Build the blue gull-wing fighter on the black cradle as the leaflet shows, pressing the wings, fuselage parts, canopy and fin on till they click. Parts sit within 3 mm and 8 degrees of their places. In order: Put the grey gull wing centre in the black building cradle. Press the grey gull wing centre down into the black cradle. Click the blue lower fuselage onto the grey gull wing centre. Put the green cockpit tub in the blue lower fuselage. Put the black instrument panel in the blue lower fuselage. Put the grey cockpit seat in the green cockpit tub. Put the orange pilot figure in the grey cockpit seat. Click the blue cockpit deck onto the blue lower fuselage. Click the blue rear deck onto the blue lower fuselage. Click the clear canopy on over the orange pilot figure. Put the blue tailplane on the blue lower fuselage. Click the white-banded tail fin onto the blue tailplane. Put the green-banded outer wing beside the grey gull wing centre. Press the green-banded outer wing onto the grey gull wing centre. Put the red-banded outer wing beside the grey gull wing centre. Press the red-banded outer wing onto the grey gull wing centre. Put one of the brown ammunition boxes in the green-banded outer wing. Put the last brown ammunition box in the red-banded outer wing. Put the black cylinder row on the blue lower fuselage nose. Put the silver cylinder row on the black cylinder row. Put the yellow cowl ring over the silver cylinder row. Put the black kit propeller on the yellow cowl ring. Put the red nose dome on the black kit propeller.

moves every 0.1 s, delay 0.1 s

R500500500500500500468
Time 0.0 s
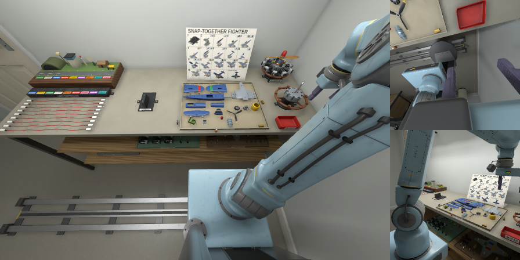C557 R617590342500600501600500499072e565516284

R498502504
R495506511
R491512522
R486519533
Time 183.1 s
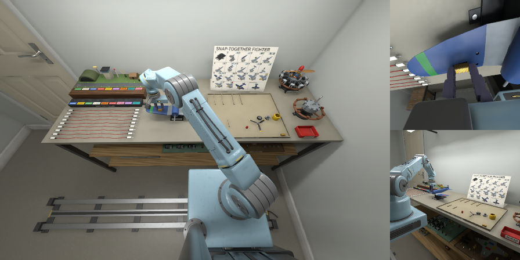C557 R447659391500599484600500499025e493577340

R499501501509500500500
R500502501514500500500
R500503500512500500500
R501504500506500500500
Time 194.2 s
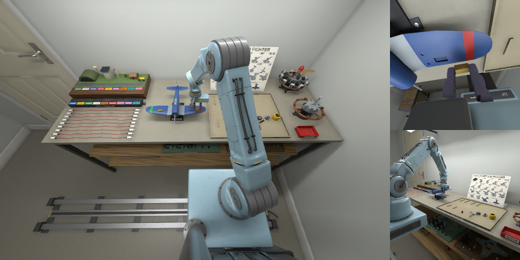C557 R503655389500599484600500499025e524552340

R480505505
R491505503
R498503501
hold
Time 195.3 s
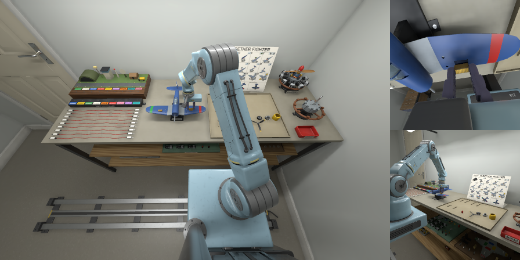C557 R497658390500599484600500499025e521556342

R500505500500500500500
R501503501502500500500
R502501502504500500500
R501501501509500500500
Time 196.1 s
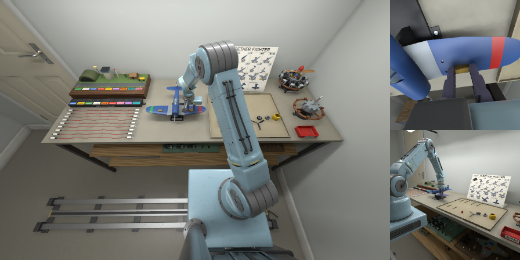C557 R498660391500600499600500499025e519552338

hold
hold
R499501500
R498501500500500500510
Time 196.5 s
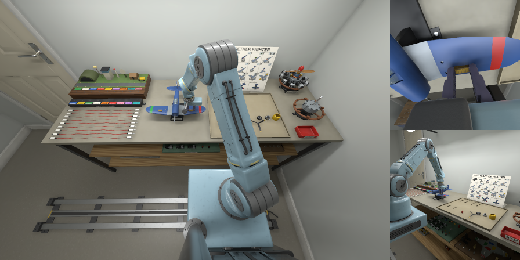C557 R498661391500600501600500499025e519552338

R498501500500500500506
hold
hold
hold
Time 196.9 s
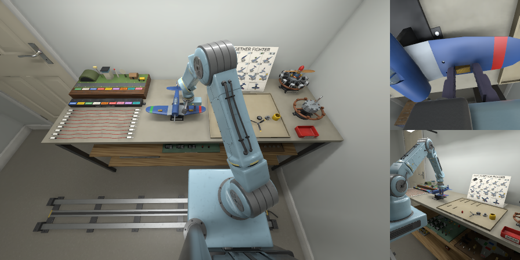C557 R497661391500600501600500499031e518552338

hold
R500494500
R501487500500499500509
R506478500500497500500
R513476499500494500500
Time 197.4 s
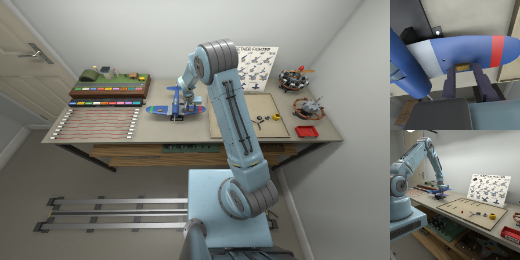C557 R498657390500600501600500500034e520549336

R529485498500491500500
R543498497500490500500
R551506498500489500500
R553508497500489500500
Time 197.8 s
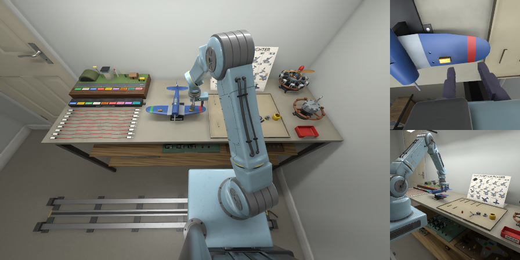C557 R515653389500600501599499515040e531544335

R552509497499489500500
R553509497500489500500
R552508497500489500500
R552508497500489500500
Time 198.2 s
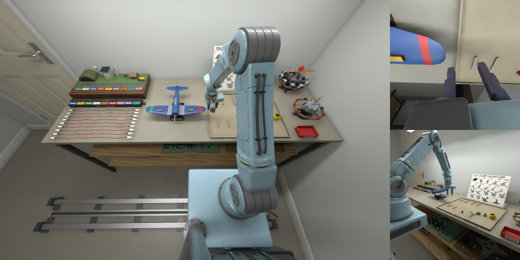C557 R538657387500600500595499532040e546543337

R552509498500489500500
R552509497500489500500
R552508497500489500500
R552509497500489500500
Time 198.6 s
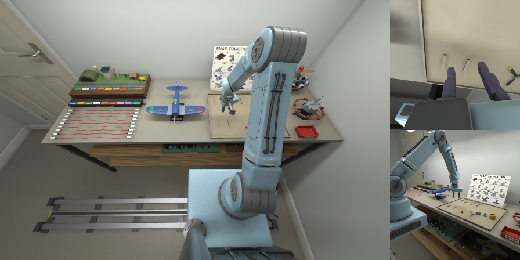C557 R560660386500600500588500547040e562545337

R553509497500489500500
R552509497500489500500
R551509497500489500500
R553509497500489500500
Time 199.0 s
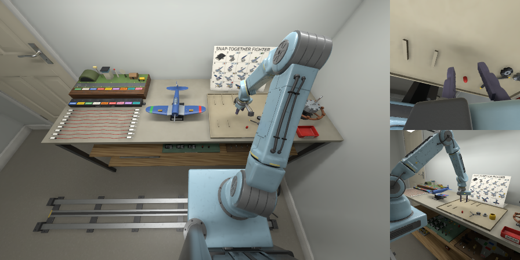C557 R580664384500600500580500560040e578548336

R553508497500489500500
R552509497500490500500
R548510497501490500500
R542510497501491500500
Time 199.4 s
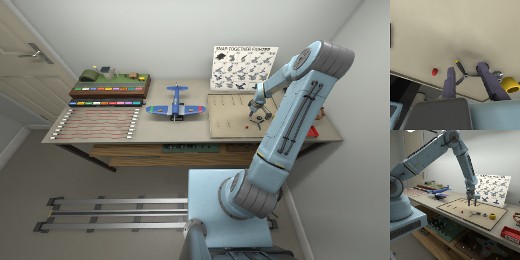C557 R605669382500600500568500574040e594554333

R528510498500495499500
R517510499
R507507500
R503503500
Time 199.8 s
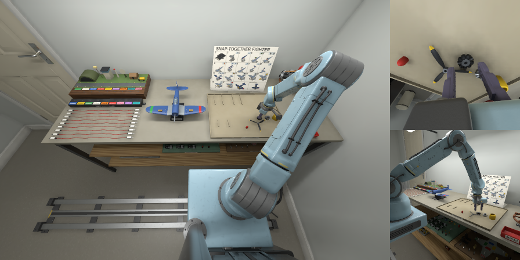C557 R614672381501600500564500577040e600558333

hold
hold
hold
R499507500
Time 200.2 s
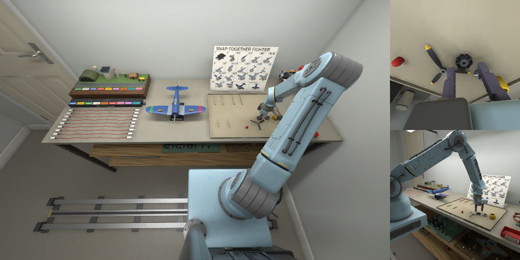C557 R614673381501600500564499576040e600558333

R499513501
R500514501500500501500
R501510500
R501505500
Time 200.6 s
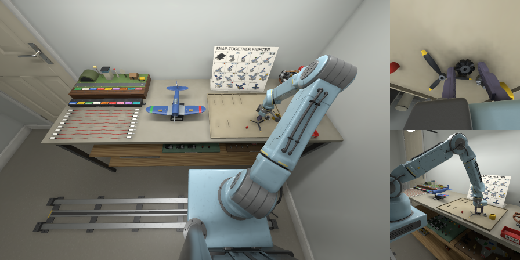C557 R614678381500600500564500577040e601562335

hold
hold
R500500500500500500460
hold
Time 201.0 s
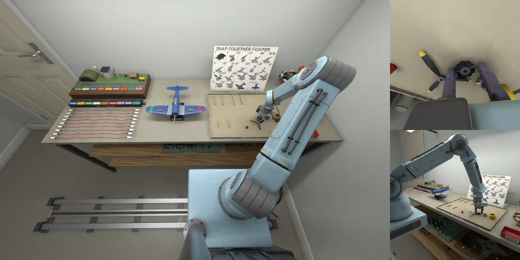C557 R614678381500600500564500576038e601562335

hold
hold
hold
hold
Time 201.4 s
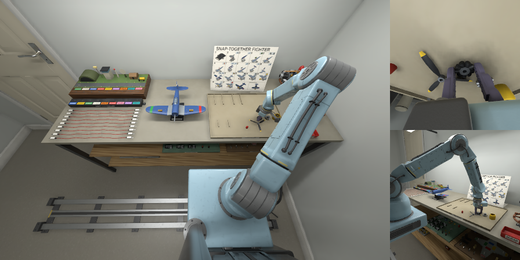C557 R614678382500600500564500576033e601562335

R500499500
R500495500
R500490500
R500483500
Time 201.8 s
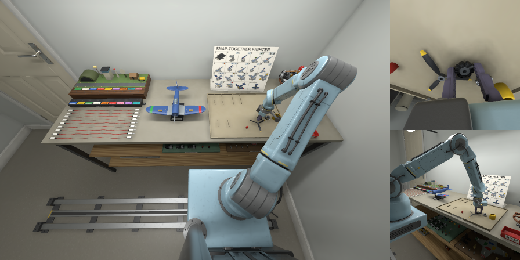C557 R614676382500600500564500576033e601561334

R500478500
R500480500
R499487500
R499494500
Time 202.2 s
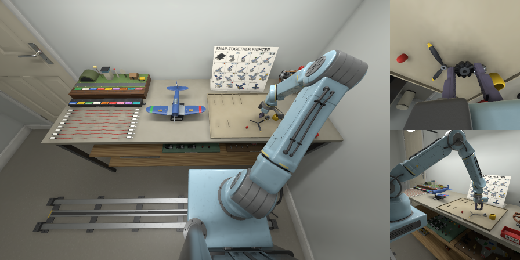C557 R614668381500600500565500576033e599556331

R500498500
hold
hold
B500499500
B500491500
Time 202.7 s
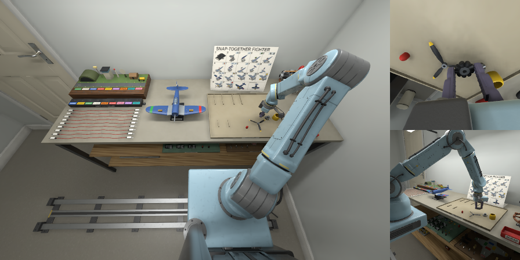C557 R614668381500600500564500576033e600555331

B500476500
B500461500
B500452500
B500451500
